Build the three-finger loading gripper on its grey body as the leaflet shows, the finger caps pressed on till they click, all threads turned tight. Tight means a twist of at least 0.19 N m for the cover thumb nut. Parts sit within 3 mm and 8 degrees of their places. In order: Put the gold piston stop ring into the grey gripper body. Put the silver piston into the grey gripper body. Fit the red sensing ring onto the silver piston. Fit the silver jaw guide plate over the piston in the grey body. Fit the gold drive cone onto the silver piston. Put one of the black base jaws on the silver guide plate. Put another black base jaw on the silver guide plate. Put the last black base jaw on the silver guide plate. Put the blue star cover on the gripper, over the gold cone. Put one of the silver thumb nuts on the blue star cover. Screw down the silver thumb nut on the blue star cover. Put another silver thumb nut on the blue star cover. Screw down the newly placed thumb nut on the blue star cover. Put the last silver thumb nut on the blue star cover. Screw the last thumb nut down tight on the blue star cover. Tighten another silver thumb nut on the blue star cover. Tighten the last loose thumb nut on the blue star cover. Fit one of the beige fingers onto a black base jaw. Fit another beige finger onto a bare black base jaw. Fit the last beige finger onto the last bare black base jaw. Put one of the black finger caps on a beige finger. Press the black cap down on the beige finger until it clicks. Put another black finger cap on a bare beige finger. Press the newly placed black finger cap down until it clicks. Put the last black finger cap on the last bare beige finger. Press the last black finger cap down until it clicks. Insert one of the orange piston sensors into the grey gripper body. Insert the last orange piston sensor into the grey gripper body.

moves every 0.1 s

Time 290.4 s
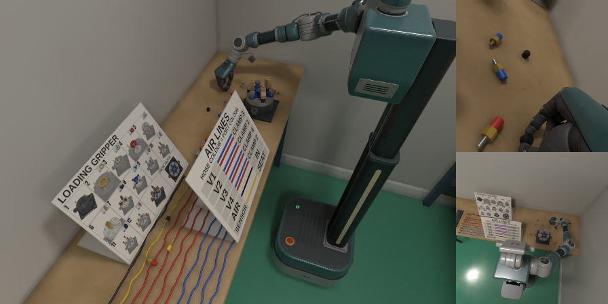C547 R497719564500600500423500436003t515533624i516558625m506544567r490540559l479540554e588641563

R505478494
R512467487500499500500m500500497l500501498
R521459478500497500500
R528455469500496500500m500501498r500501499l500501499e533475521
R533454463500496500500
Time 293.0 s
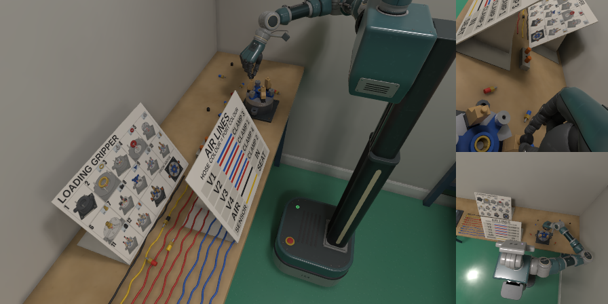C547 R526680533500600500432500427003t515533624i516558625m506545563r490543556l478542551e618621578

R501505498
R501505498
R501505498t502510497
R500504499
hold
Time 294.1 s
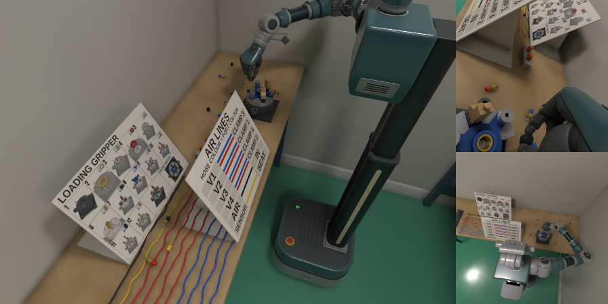C547 R526683533500600501432500427006t516531624i516560626m506545563r490543556l478542551e617622578

Rt500498500i500502500
Rt500497500i499503500
Ri499504500m500500502r500499501l500499501
R501499498t500499500m500501504r500499502l500500503
Rm500500505r500498506l500499503
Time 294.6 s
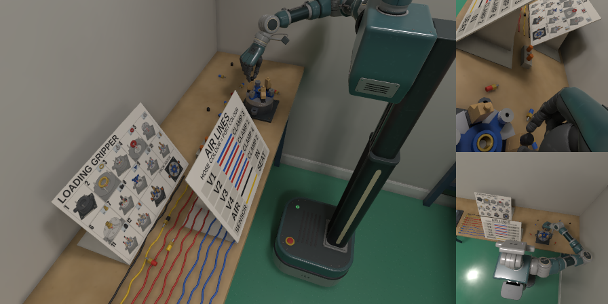C547 R526683533500600501432500427011t515529624i516564626m507545565r490542557l478541552e617622578

Rm500498507r500499504l501498506
Ri499501499m500498506r500499507
Rm500500503r500499505l500500503
R501498499m500500502r500499503l500500502
R501497499m500500502r500500502
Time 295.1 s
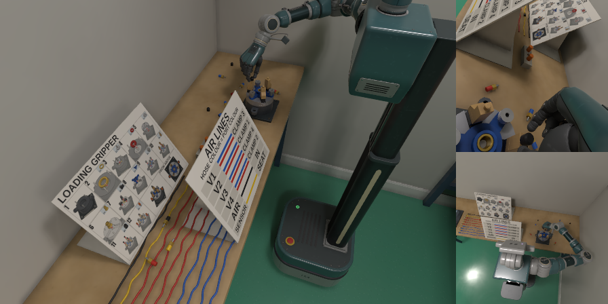C547 R527683533500600501432501427011t515529624i515565625m507544572r490540565l478540558e618622578

R500496498
R500494498l501500501
R501491498
R502488499
R502489499
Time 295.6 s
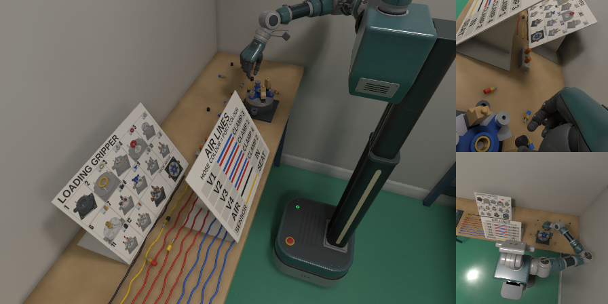C547 R527679533500600501432500427011t515529624i515566625m507544574r490541566l479539559e618620578

R501494499
hold
hold
hold
R494498491
R489498485
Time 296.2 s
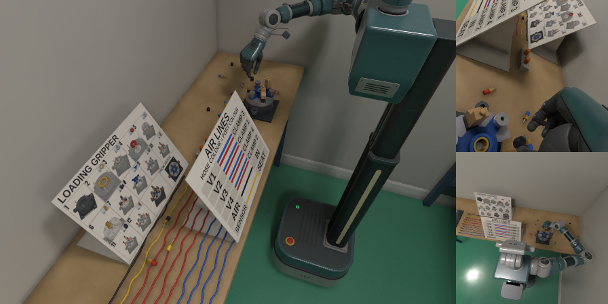C547 R527678533500600501432501427011t515529624i515566625m507544574r490541566l479539560e617620578

R491501488
R497504495e496500500
R501506499
R501506499
R501506499
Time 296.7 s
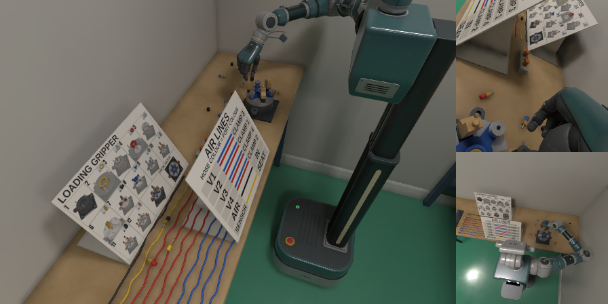C547 R523679529500600501432500427010t516529624i515566625m507544574r490541566l479539560e614622577

R501509499t499499500
R501510499499499500500
R501512499t498498501
R501513499t498497502
R501514498500500500500
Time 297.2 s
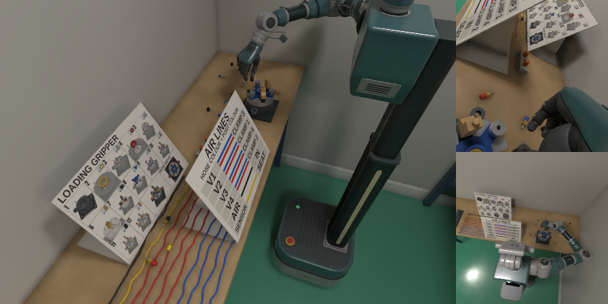C547 R523679529500600500432500427009t516530623i515566625m507544574r490541566l479539560e613622577

Rt497496502
R501515499
Rt497496501
hold
R501513499
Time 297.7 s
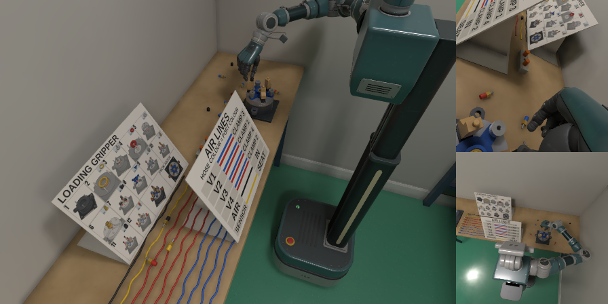C547 R523679529500600501432500427010t516529624i515566625m507544574r490541566l479539560e613622577

R501508499t497495502
R501502500
R500494499
R498488499t498493501i500503501
R485490498499501501500t500497499
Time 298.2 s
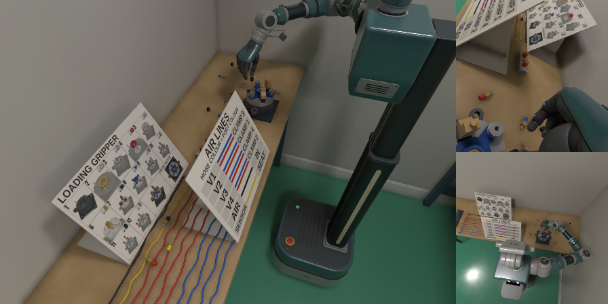C547 R523677530500600500432500427015t513524626i515566625m507544574r490541566l479539560e613621577

R470501497500502500500t501500498i500502500
R454519497500503500500t502502499
R444532499500504500500e454522482
R442539499500505500500t501501500e451522477
R443540499500505501500e451522472
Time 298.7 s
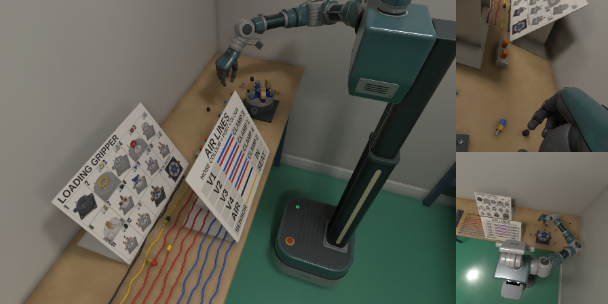C547 R498688529501600499428500431016t515525625i515568625m507544574r490541566l479539560e592631569

R446541499501504501500e453521466
R451541499501504501500e455519462
R464536499e465516466
R478529499501502502500e477512475
R491516500
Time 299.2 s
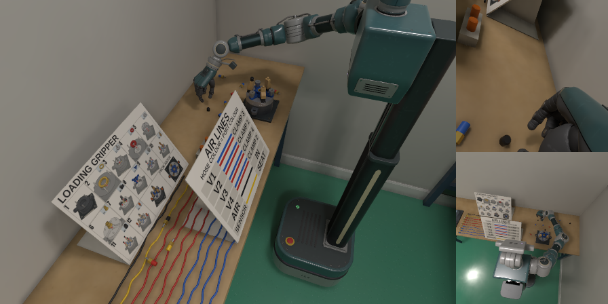C547 R476707529501600499424500435015t515525624i515568625m507544574r490541566l479539560e571640552

hold
hold
hold
R506509492
R512517487500500499500
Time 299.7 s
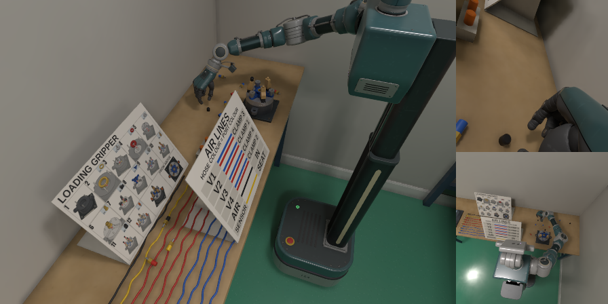C547 R475711528499600500424499435015t515525624i515568625m507544574r490541566l479539560e571641552

R510519491
R504515497t500503500i500498500
R501512498t500505500i500496500
R500507499t500505500i500496500
Rt500505500i500496500
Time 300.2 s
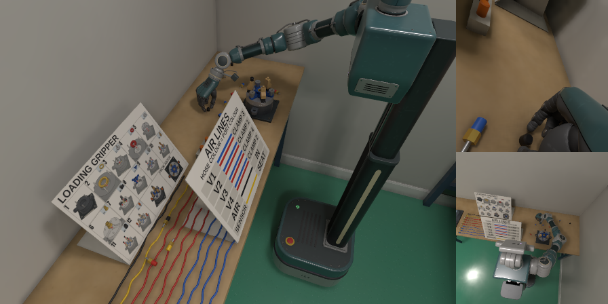C547 R478719526501600500424500435011t515529624i515566625m507544574r490541566l479539560e572645549

R501501499t500504500i500496500
Rt500504500i500496500
Rt500504500i501495500
Rt500505500i501495500
Rt500503499i500497499
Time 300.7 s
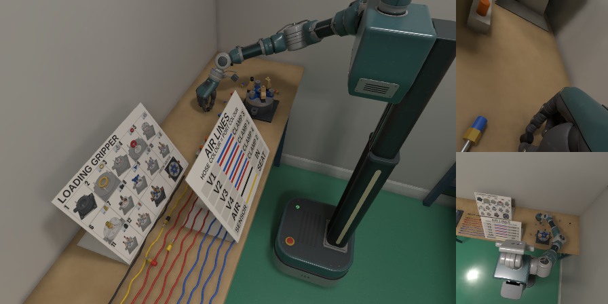C547 R478719526500600500424500435003t515534625i516561626m507544574r490541566l479539560e572645549

R501499498t501507497i501493497m500500498r500500498l500500498
R501493498t501511496i501489496m500500497r500500497
R502484499m500500497l501500497
R504469499501499500500t501511497i502490497m500500497r500500497
R508455498m500500497r500500497l501501498
